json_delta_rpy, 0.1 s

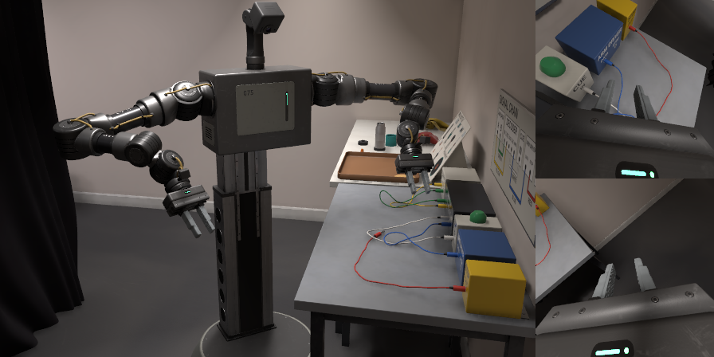R 513 -354 1022, 69 25 -68, 34 -94 0, 34. L 513 356 1024, 69 -25 -68, -34 -94 0, 34. Base. Camera 1718 -708 1551, -87 39 -30, 41 91 -2

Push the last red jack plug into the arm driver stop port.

{"left": {"position": {"x": -0.3, "y": 0.5, "z": 0.0}}, "base": {"forward": 0.0, "left": 0.0, "turn_left": 3.3}}
